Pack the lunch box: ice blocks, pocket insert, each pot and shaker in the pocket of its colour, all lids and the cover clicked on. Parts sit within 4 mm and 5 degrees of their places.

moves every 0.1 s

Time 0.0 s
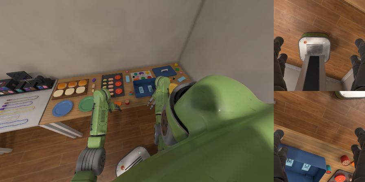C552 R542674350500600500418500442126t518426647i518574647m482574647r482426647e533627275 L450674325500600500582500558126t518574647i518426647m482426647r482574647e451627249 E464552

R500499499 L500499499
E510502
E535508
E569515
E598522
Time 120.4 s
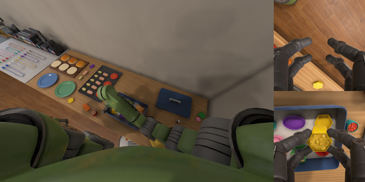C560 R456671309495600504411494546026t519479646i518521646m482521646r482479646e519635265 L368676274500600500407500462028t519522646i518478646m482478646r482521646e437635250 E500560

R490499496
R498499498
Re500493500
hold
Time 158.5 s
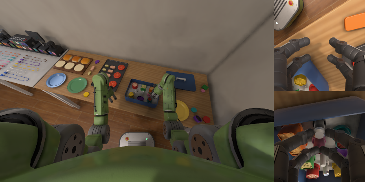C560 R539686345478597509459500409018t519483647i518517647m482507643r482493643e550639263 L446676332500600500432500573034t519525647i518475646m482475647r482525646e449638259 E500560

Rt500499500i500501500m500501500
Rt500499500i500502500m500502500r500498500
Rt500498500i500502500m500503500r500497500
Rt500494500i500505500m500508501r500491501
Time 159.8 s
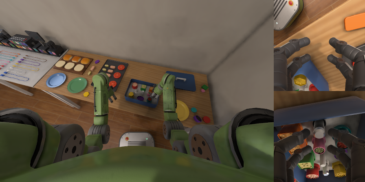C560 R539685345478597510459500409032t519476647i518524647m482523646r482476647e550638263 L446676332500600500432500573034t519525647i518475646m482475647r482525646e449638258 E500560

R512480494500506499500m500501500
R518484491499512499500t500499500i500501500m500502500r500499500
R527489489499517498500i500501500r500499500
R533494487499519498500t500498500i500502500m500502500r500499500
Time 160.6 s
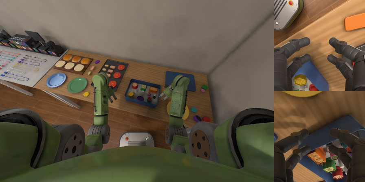C560 R560678337487598514424500435037t519473647i518526647m482526646r482473647e551638256 L446676332500600500432500573034t519525647i518475646m482475647r482525646e449638259 E500560

R523501488498519498500
R528502485498519498500t500499500i500502500m500502500r500499500
R531503484498519499500r500499500
R531503484498519499500t500498500i500502500m500502500r500499500
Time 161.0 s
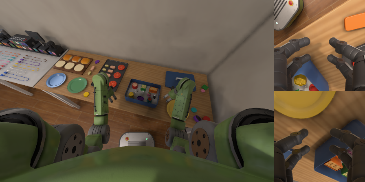C560 R571679331493599514409500458040t519472647i518528647m482528646r482472647e552639252 L446676332500600500432500573034t519525647i518475646m482475647r482525646e449638259 E500560

R530502484498519499500r500499500
R530502484498519499500t500498500m500502500r500498500
R530502483498520499500i500501500m500501500
R530502482498520499500i500502500m500502500r500498500
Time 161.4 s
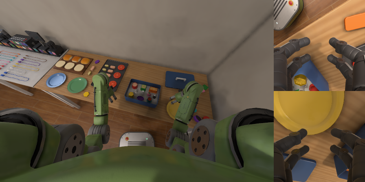C560 R583680325497599513401499484043t519470647i518529647m482530646r482470647e552639251 L446676332500600500432500573034t519525647i518475646m482475647r482525646e449638259 E500560

R530503482497520499500t500499500m500501500
R531503482497520499500t500499500m500502500
R530502481497520499500m500501500r500499500
R529502481498519500500t500498500i500502500m500502500r500498500
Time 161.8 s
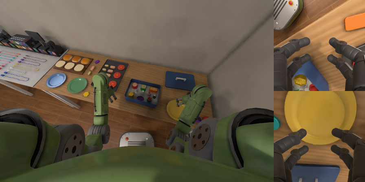C560 R596681317501600510401500513045t519469647i518531647m482531646r482469647e553640250 L446676332500600500432500573034t519525647i518475646m482475647r482525646e449638259 E500560

R529502481498519500500m500501500
R529502481498520500500m500502500r500498500
R528502481498520500500m500501500
R527502481497520500500t500499500i500502500m500502500
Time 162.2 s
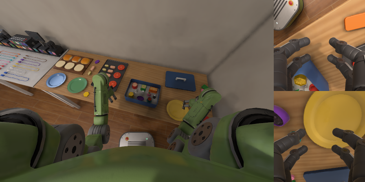C560 R608682310502600507408499540049t519468647i518532647m482533646r482467647e556640251 L446676332500600500432500573034t519525647i518475646m482475647r482525646e449638259 E500560

R526502480497520500500m500501500r500499500
R526502480498520501500t500498500m500502500r500498500
R526502480498520501500
R527502479498520501500t500498500i500502500m500502500r500498500
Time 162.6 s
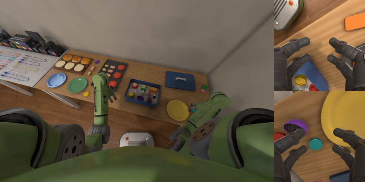C560 R619683302502600503423500564052t519466647i518534647m482534646r482466647e560639253 L446676332500600500432500573034t519525647i518475646m482475647r482525646e449638259 E500560

R528502478498520501500
R527503478499519501500
R522502482499515501500r500499500
R515500487499511500500
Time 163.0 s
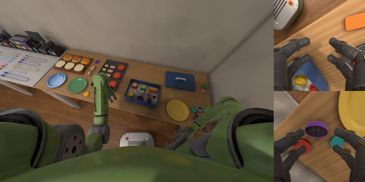C560 R629685293500600501443499582054t519465647i518535647m482535646r482465647e565639254 L446676332500600500432500573034t519525647i518475646m482475647r482525646e449638259 E500560

R507500492
hold
hold
R499499500
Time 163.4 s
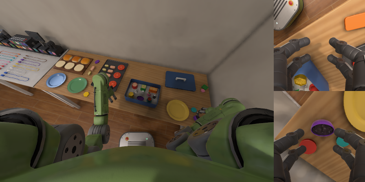C560 R631685292500600500447500584054t519465647i518535647m482535646r482465647e566639254 L446676332500600500432500573034t519525647i518475646m482475647r482525646e449638259 E500560

hold
hold
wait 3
R496506500500503500500
R494514501500505500500
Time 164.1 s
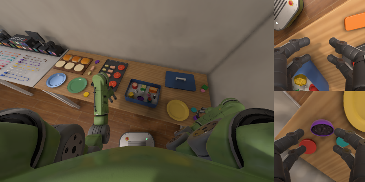C560 R631686292500600500447500585054t519465647i518535647m482535646r482465647e566639254 L446676332500600500432500573034t519525647i518475646m482475647r482525646e449638259 E500560

R493521501500506500500
R494523501500505500500
R495520500501503500500
R498514499501502500500
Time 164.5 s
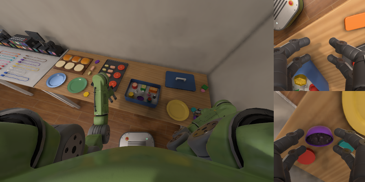C560 R629694292500600500453500588054t519465647i518535647m482535646r482465647e564642253 L446676332500600500432500573034t519525647i518475646m482475647r482525646e449638259 E500560

R499507499
R500501499500500500500
R499499499
Rt500503500i500497500m500497500r500503500
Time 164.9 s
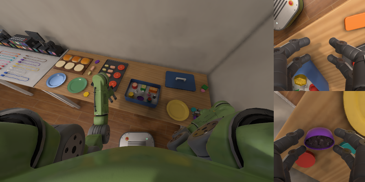C560 R629696292500600500454500589054t519465647i518535647m482535646r482465647e563642253 L446676332500600500432500573034t519525647i518475646m482475647r482525646e449638259 E500560

Rt500508500i500491500m500492500r500509500
Rt500512500i500488500m500488500r500512500
Rt500512500i500488500m500488500r500512500
Rt500503499i500495499m500496499r500504499
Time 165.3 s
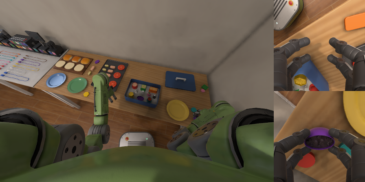C560 R629696292500600500454500589031t519477647i518524647m482525647r482476647e563642253 L446676332500600500432500573034t519525647i518475646m482475647r482525646e449638259 E500560

Rt500504498i500492497m500493498r500508497
Rt500508497i500487496m500488496r500512496
hold
Ri500489497r500511497
Rt499506498r500511497
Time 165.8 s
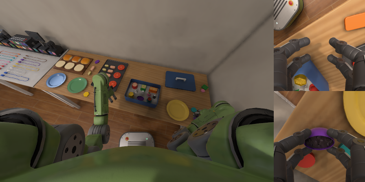C560 R629696292500600500454500589027t519479646i518521646m482522645r482478646e563642253 L446676332500600500432500573034t519525647i518475646m482475647r482525646e449638259 E500560

hold
hold
R497490502
R493481505500499500500
R483475514500496500500
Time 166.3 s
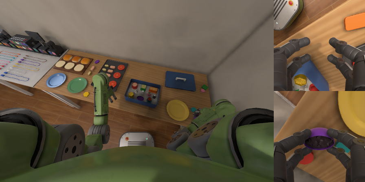C560 R627692294500600500453500588027t519479646i518521646m482522645r482478646e563641253 L446676332500600500432500573034t519525647i518475646m482475647r482525646e449638259 E500560

R472475523500493500500
R464478529500491500500
R460482531500491500500
R458485531500491501500
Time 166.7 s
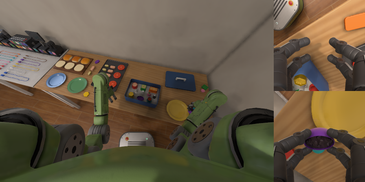C560 R612683306501600499443501582027t519479646i518521646m482522645r482478646e560640254 L446676332500600500432500573034t519525647i518475646m482475647r482525646e449638259 E500560

R457487530500491501500
R456487529501491501500
R455488527501491501500
R454488526500491501500
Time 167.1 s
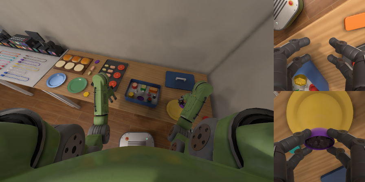C560 R594678318500600500433500574027t519479646i518521646m482522645r482478646e556639255 L446676332500600500432500573034t519525647i518475646m482475647r482525646e449638259 E500560

R453489524500491501500
R452489522500491501500
R451488521501492500500
R451488520501491500500
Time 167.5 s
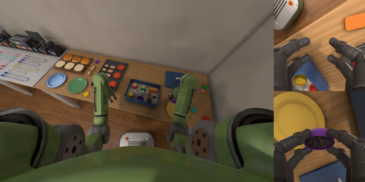C560 R575674328501600500424501565027t519479646i518521646m482522645r482478646e554637258 L446676332500600500432500573034t519525647i518475646m482475647r482525646e449638259 E500560

R451489519501490501500
R450490517500490501500
R448493514500490501500
R448496512500490501500
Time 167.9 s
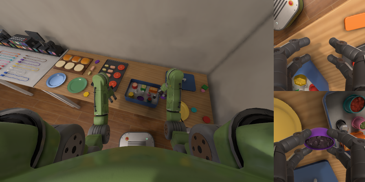C560 R554671335501600499415501553027t519479646i518521646m482522645r482478646e550635263 L446676332500600500432500573034t519525647i518475646m482475647r482525646e449638259 E500560

R447498510500491501500
R447499508501491501500
R447499507501491501500
R447499505500491501500
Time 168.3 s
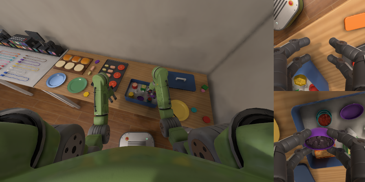C560 R532671339501600500409501542027t519479646i518521646m482522645r482478646e545635267 L446676332500600500432500573034t519525647i518475646m482475647r482525646e449638259 E500560

R447499504500491501500
R450499502500491501500
R455499501500492501500
R467499500500495501500
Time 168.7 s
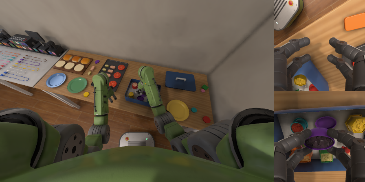C560 R512671340501600499405501531027t519479646i518521646m482522645r482478646e539634272 L446676332500600500432500573034t519525647i518475646m482475647r482525646e450638258 E500560

R479499500501497501500
R491499499
Re501482497 Le500493498
Re502482496
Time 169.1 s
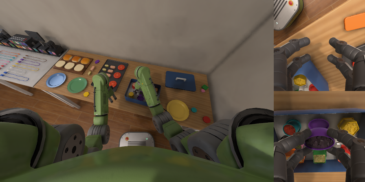C560 R508671340500600500404500529027t519479646i518521646m482522645r482478646e536635273 L446676331500600500432500573034t519525647i518475646m482475647r482525646e450637258 E500560

Re502482497
Re502482497
Re501481497
Re501481497
Re502481497
R501499499
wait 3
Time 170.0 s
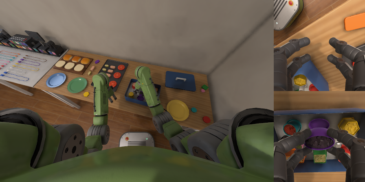C560 R509671340500600500404500529027t519479646i518521646m482522645r482478646e537635273 L446676332500600500432500573034t519525647i518475646m482475647r482525646e450636258 E500560

R501508497
R501518496
R500528497
R500530499500500500500
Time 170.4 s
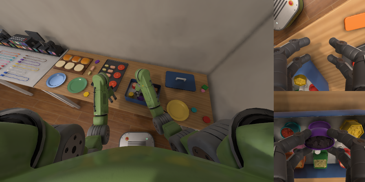C560 R509677340500600500404500529027t519479646i518521646m482522645r482478646e537638272 L446676332500600500432500573034t519525647i518475646m482475647r482525646e450636258 E500560

R500527499
R501521499
R501515499
R501511499t500504499i500493498m500493498r500508498
